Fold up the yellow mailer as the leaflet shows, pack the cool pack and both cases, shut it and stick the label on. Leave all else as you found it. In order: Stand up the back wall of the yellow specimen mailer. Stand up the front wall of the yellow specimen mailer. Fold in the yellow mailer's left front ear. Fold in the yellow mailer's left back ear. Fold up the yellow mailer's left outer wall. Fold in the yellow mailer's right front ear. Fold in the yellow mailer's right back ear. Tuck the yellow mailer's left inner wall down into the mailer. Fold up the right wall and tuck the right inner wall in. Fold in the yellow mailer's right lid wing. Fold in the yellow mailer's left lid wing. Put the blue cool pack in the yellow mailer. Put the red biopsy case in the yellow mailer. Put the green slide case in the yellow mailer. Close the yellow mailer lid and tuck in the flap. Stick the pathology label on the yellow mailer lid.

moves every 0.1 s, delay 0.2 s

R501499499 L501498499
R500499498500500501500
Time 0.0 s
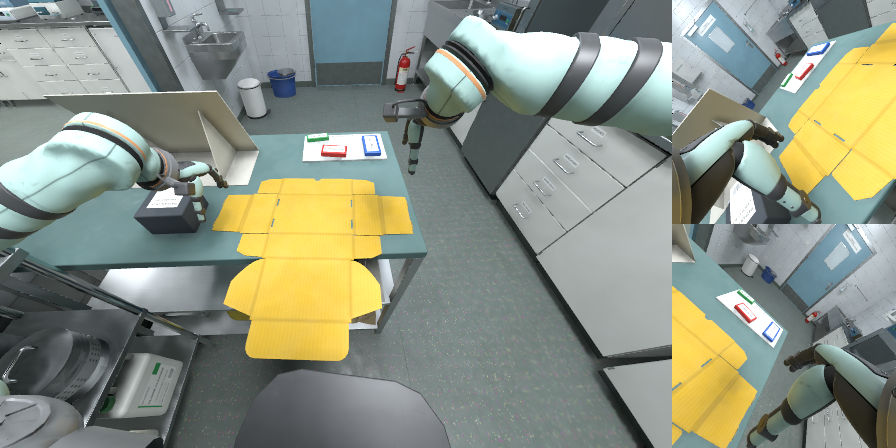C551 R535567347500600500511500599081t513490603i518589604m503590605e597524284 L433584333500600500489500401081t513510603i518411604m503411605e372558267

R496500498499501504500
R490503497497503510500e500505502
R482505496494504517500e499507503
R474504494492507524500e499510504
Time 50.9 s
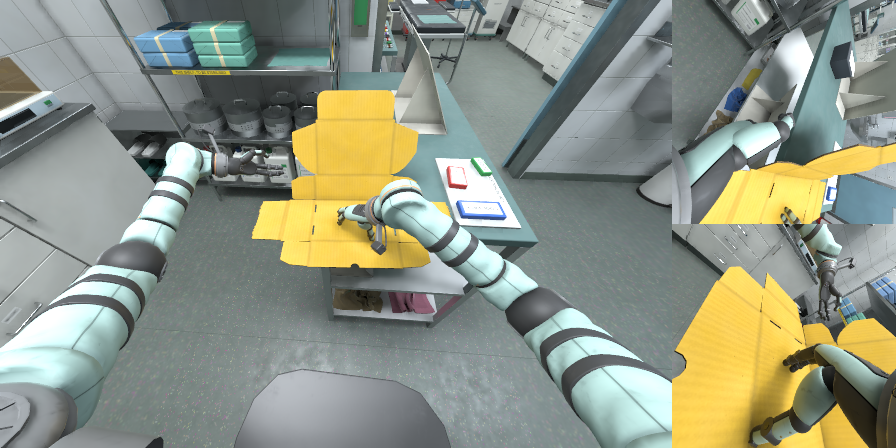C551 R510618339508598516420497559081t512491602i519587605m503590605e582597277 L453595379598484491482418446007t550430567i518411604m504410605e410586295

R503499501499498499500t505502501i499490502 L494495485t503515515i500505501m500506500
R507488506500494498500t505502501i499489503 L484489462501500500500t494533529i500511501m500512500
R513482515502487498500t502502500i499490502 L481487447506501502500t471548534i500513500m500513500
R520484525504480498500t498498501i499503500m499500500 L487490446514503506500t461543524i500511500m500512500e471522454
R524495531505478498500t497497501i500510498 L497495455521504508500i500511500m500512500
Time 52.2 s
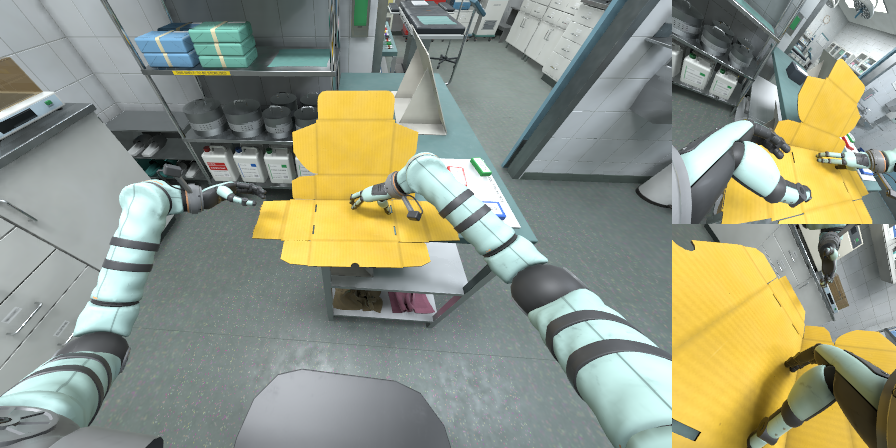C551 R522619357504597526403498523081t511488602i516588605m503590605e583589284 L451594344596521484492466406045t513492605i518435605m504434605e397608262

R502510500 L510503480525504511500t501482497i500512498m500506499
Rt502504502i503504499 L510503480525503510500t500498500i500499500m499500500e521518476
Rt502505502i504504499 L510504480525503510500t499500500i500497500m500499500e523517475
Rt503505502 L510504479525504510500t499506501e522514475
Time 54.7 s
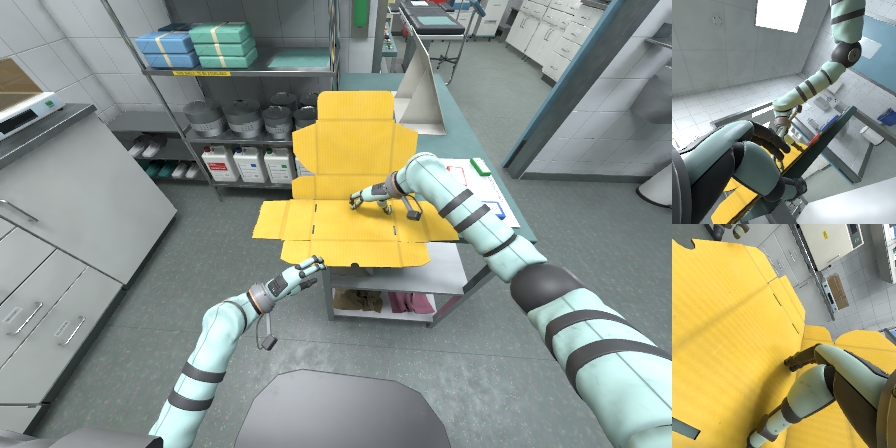C551 R522619358504596526403498523081t512488603i518589604m504590605e582589284 L486621309566557549454582466037t512485605i518436605m504436605e423623214

hold
Rt506510503m501497501
Rt506511503
L510499508500499500500e499502509
L523499517500498500500e499505523
Rm501496500 L529498521500498500500e502506530
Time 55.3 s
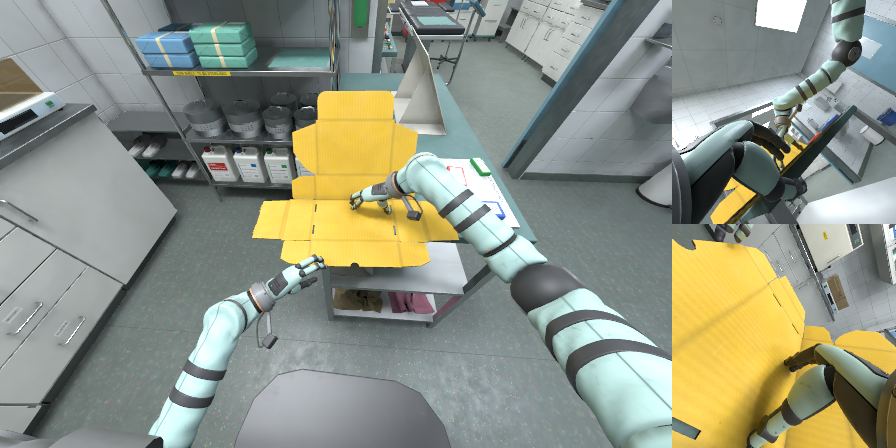C551 R522619358504596526403497523081t512488603i518589604m503590606e582589284 L486621310566557549454582466037t512485605i518436605m504436605e423623215

L528495521499498500500e509506528
Rt506512503i501501499 L519488515e507503521
Rt506513504 L508480506500499500500e501501513
L504473504498498503500e510502508
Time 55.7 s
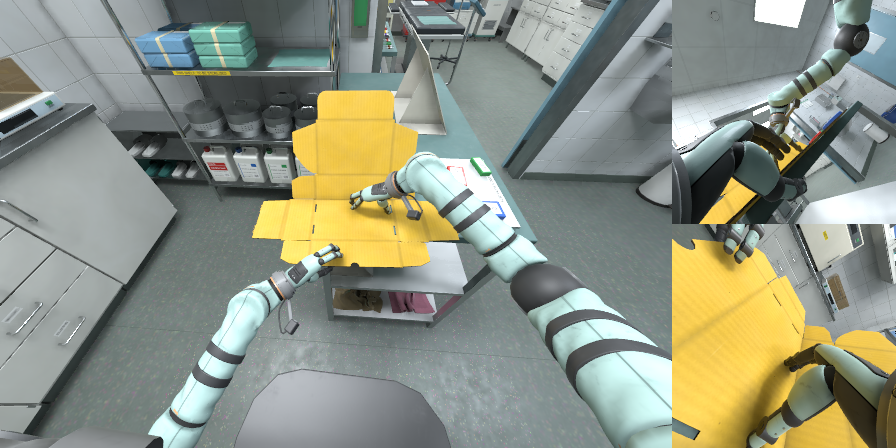C551 R522619358504596526403498523081t512488603i518589604m503590605e582589284 L497621317565557550455582465037t512485605i518436605m504436605e424625226

Rt506513504i501501499 L504471508494495508500e525504511
Ri502501499 L504472515489492513500t500497500e535504522
Rt506513504i502502499 L504476522485489515500e536502538
Ri502502499 L504480528483488516500t500495500e530497553
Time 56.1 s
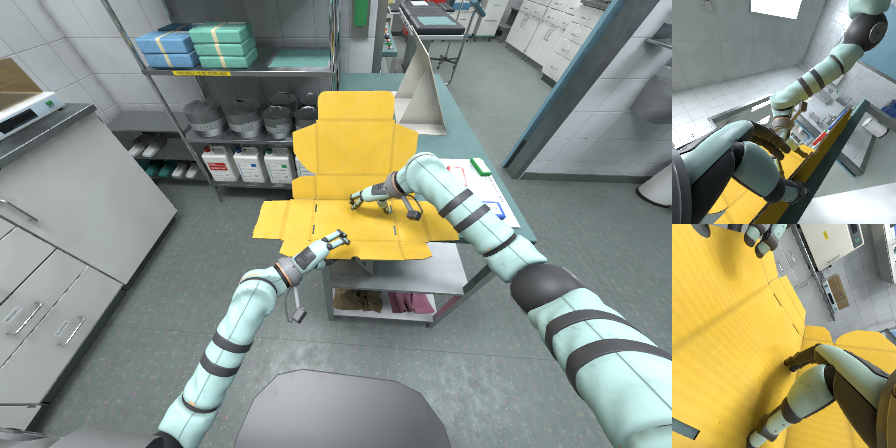C551 R522619358504596526403498523081t513488603i518589604m503590605e582589284 L500611320559563550452578460041t513489605i518436605m504436605e430627231

Ri502502498 L503485532482487516500t499493499e524490563
Rt507513503i502502498m501495501 L502492534482487515500e517483564
Ri502502498m501495502 L503498534482488514500t498490499e511479561
Ri502503498 L502503532483490513500t497490499e507476554
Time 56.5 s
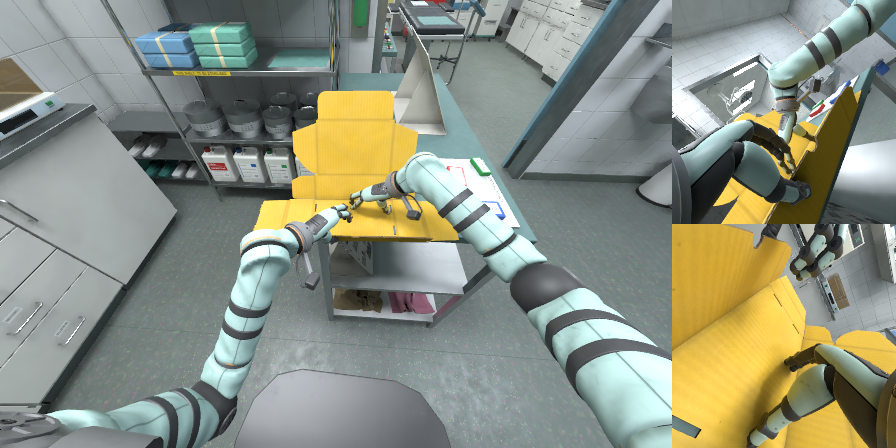C551 R522619358504596526403498523081t513489603i518590604m503591605e582589284 L500603331535585540446553435043t515491605i518436605m504436605e442625252

L502508530484491511500t497490499e503476546
Ri501503498 L501510525487492508500t497490499e497479535
Ri501503498 L500511519491495505500t497490499e493484525
Ri501503498m501494501 L499510513495498503500t497491499e490490516
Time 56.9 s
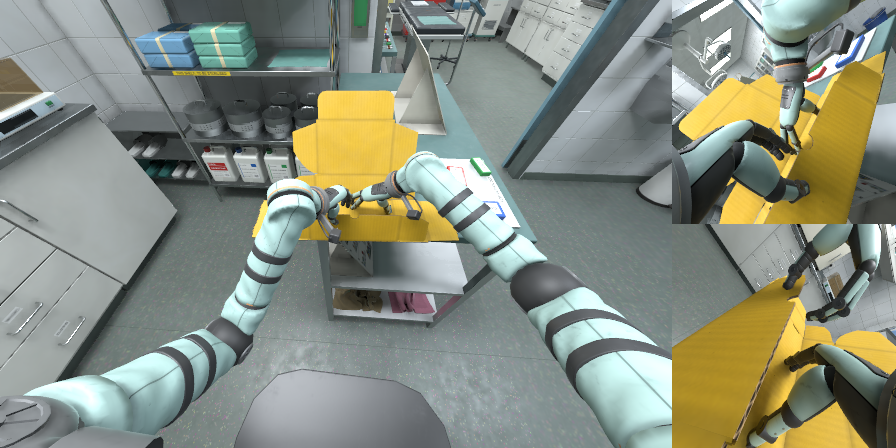C551 R522618358505596526403499523081t513489603i518590604m503591605e582589284 L501605344512597521451524416040t514488605i518436605m504436605e446615275

Rt506513503i501503498 L499508508498499501500e489494509
Ri501503498 L500506505e491497504
Ri501503498 Lt496491499
Ri501503498 Lt496490499
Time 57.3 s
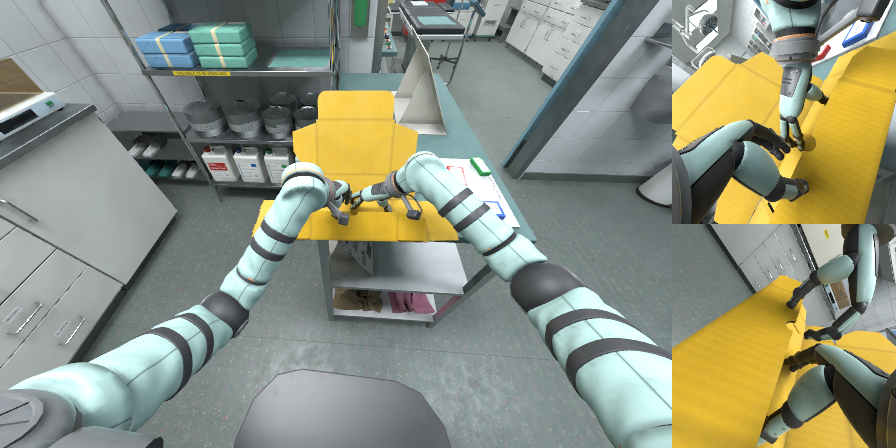C551 R522619358505596526403499523081t513490603i518590604m503591605e582589285 L500608349506599512455514412039t514487605i518436605m504436605e443610283

Rm502493501
Ri502503498 Lt495491499i500499500m500498500
Ri502503498 L499499495505504497500t495497499i500493500m500493500e485504496
Rt507513504i502503498 L498490484511508494500t494503500i500488500m500488500e470507491
Ri501504498 L493478478508507490500t495507500e471505491
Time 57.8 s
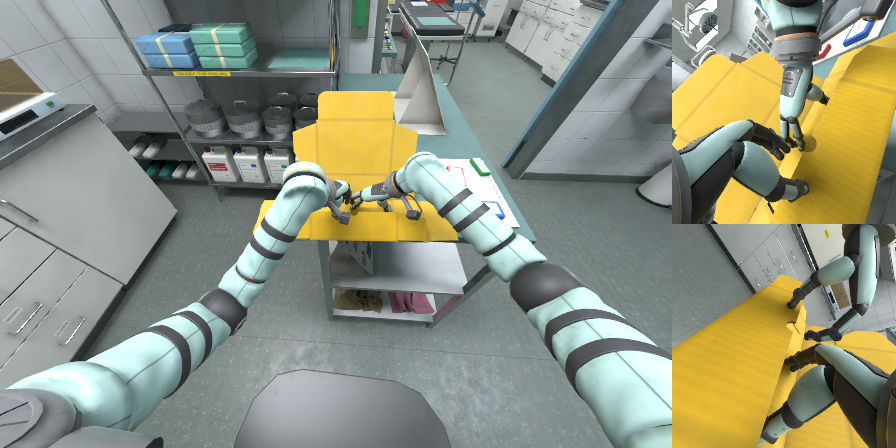C551 R522619358505596526403499524081t512489603i518591604m503590605e582589285 L501608349506599512455514412040t514487605i518435605m504435605e442610284

Rm502493502 L486467478501502486500t497509500
L480462480494498484500t499508499
L475461481489496483500t500506499
L465475481486495481500t503503500
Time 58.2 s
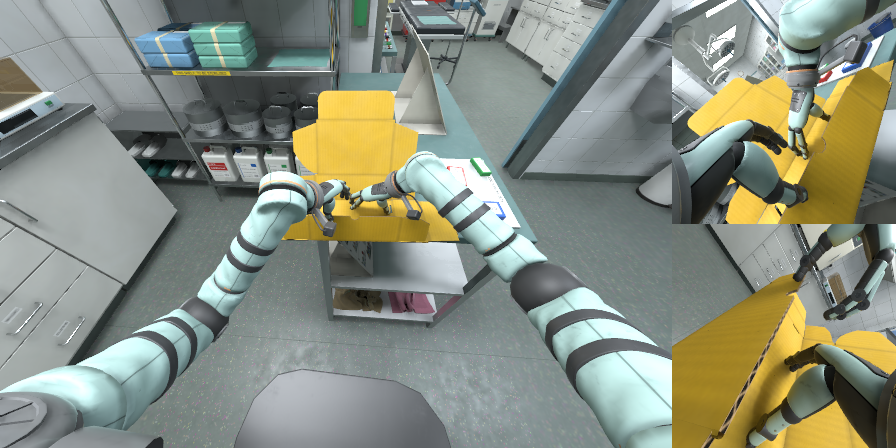C551 R522619358505596526403498523081t513489603i518591604m504590605e582589284 L498598341521595521453529416056t509493605i518424605m504424605e433612281

L454495480484493479500t504501500
L448507479484493478500
L446512478483493478500e470517454
L450519477483493478500e480518446
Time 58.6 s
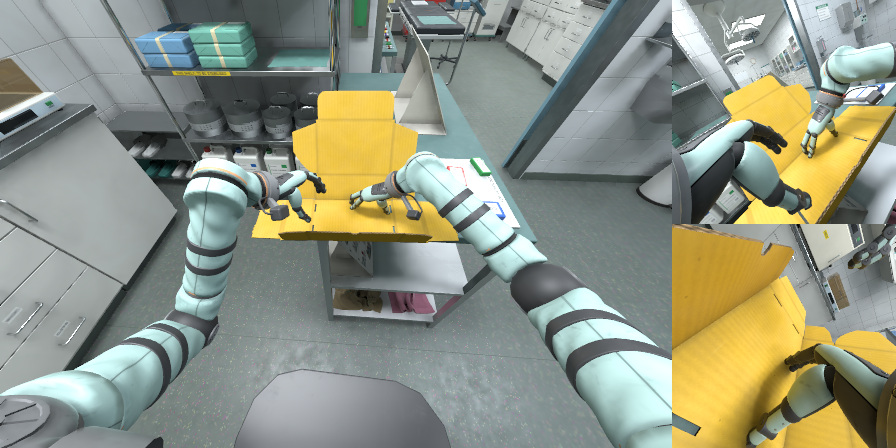C551 R522619358504596526403498523081t513490603i518591603m504590605e582589284 L484588332546588507469523408062t511498604i518424605m504424605e426614276

Rm501492501 L458528475484493478500e490518438
L469541473484493479500e505518430
L480553472484493479500e507512425
L489542479489495485500e501504444
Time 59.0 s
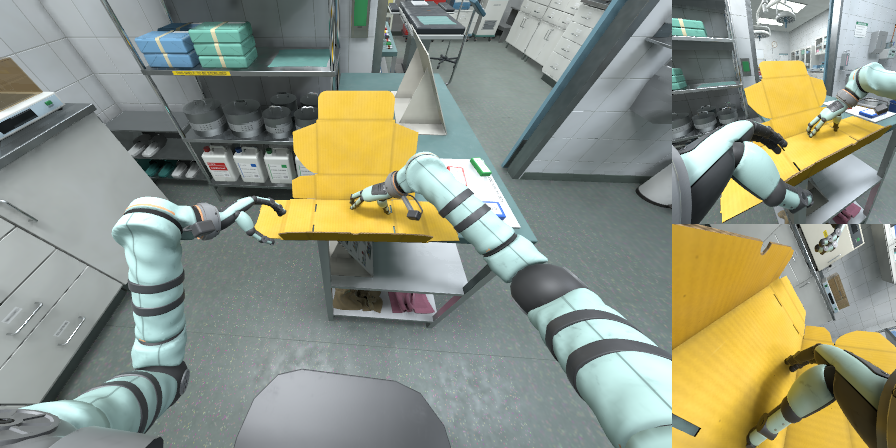C551 R522619358504596526403498523081t513489603i518591603m504590605e582589284 L463595322573568495485508401061t513497604i518424605m504424605e418622253

L495518491495497494500e498500477
Le498499496
hold
L501499501
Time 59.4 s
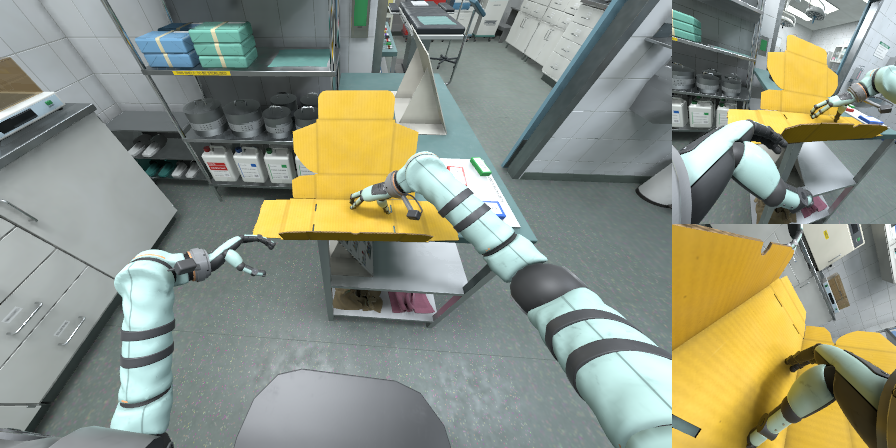C551 R522618358505596526403498523081t513489603i518591603m503590605e582589284 L458610313586550491493495400061t513497604i518424605m504424605e420625231

Ri500503498
Rt506513503
L501499500
Ri501503498
Rt506514503i501503498m502493502
Ri501503498 L501499501
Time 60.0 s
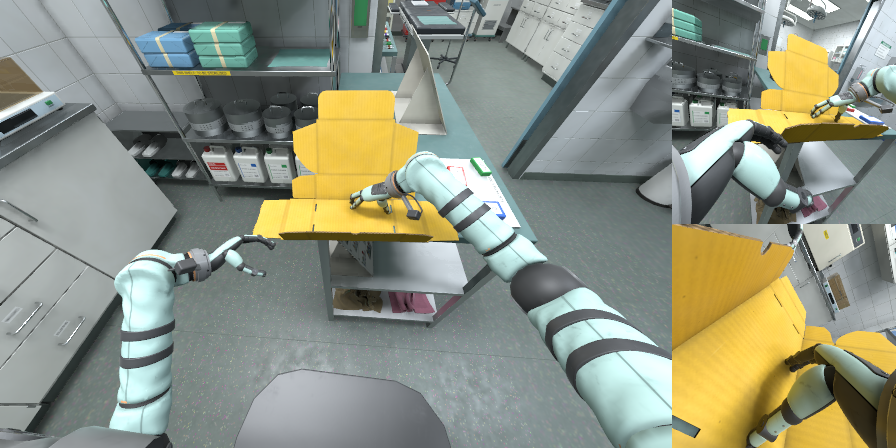C551 R522618358505596526403498523081t513489603i518591603m503590605e582589284 L458610313586550491493494400061t513497604i518424605m504424605e419625230

Ri501503498
Rt506514504i501503498 L505500501
L519501503e499500502
Rt506515504 L529501507e504501507
L526501515
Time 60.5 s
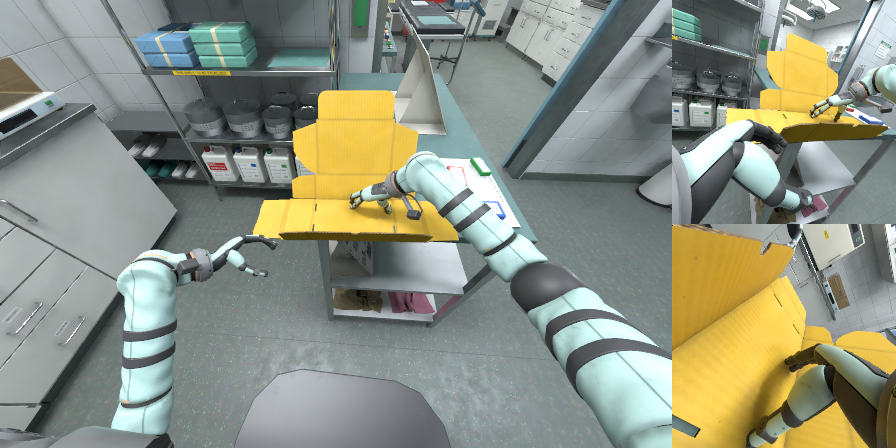C551 R522618358505596526403498523081t513489603i518591604m503590605e582589284 L460611314586550491493494400061t513497604i518424605m504424605e420625231

Ri500503498 L518501522501500499500e504500520
Ri500503498 L509502525505500498500e500499517
L505503526509500498500e505500513
L508502524509500497500e505500512
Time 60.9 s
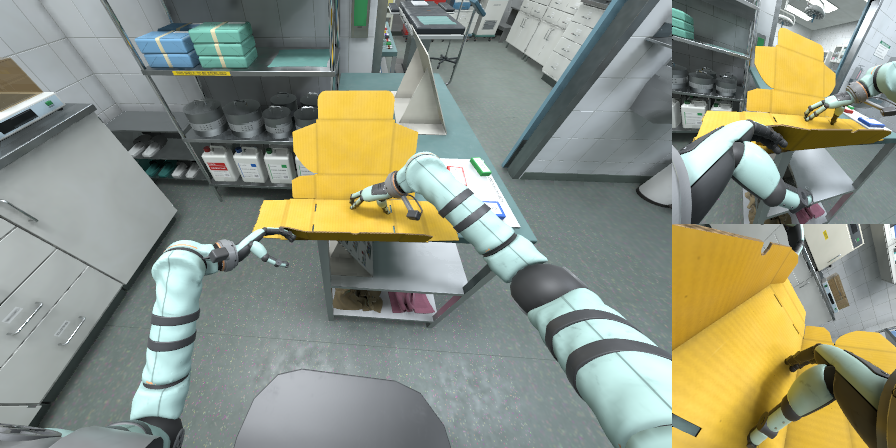C551 R522619358504596526403498523081t513490603i518591603m503590605e582589284 L470611321587549492493496400061t513497604i518424605m504424605e421625236

Rt506513503i501503498 L513500521508500497500e501499512
Ri501503498 L516499516508500497500e501500509
Ri501503498m503492501 L519499512508500497500i501496500e502500505
L520500508507500497500e501500504
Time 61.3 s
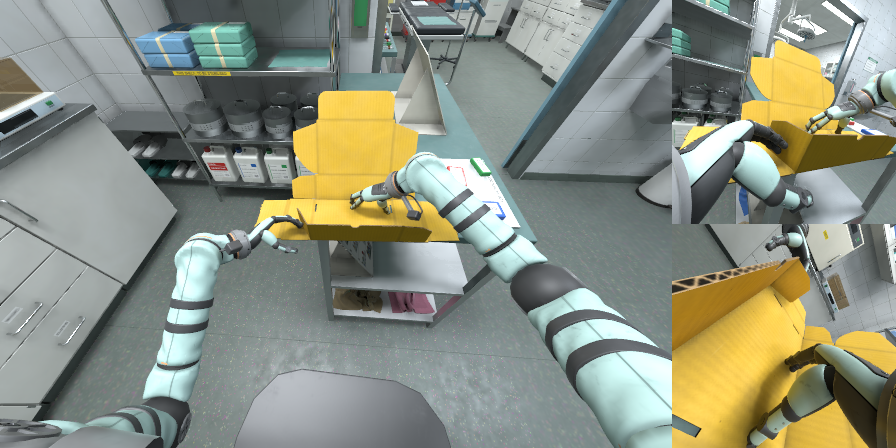C551 R522619358504596526403498523081t513489603i518591603m503590605e582589284 L474612330589546498492509401060t513497604i517426605m504424605e422625242

L521500505505500498500i501497500e502500503
L521500501503500499500e506501502
Ri500503498 L518500499e504500501
Rt505515503i500503498 L511500499
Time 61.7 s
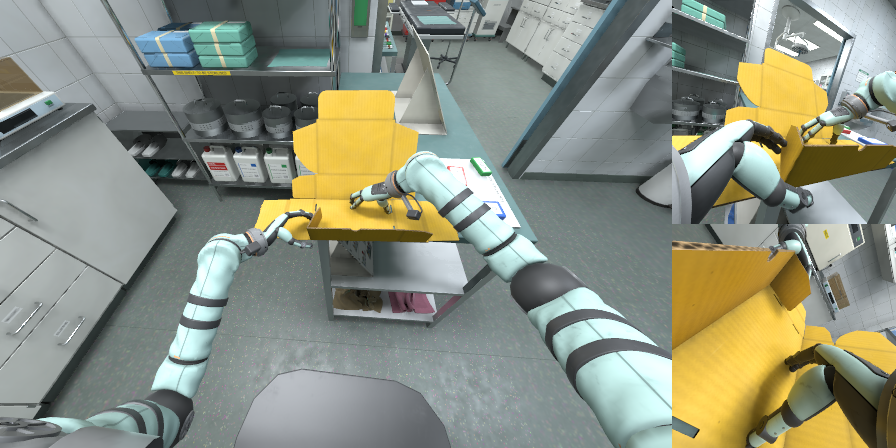C551 R522618358505596526403498524081t513489603i518591604m504589605e582589284 L482612333590543502493519402062t513497604i518422605m504424605e423625244

Ri500503498
Ri500503498m502493502 Li500501500
Ri500503498 L500499500
Rt505515504i500503498 Li499501500
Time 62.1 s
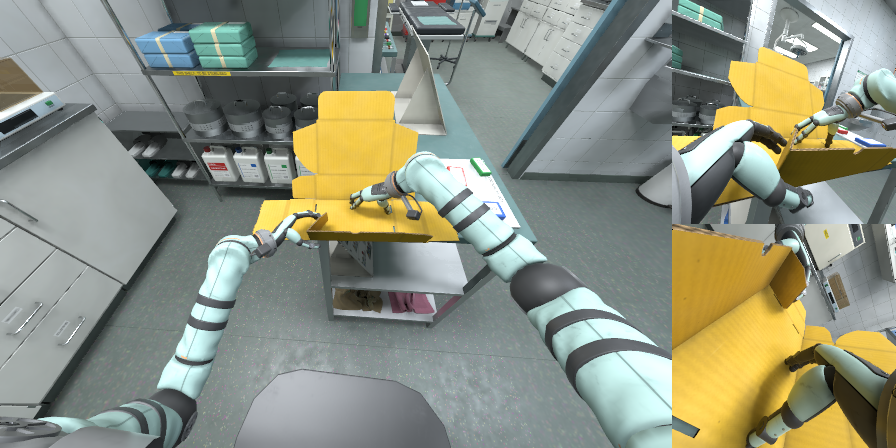C551 R522619358505596526403498524081t513489603i518591604m504590605e582589284 L486612333590543502493519402062t513497604i518422605m504424605e424625244

Ri500503498 Li499501500
Ri500503498
Ri500503498 L500500500i500502500
hold
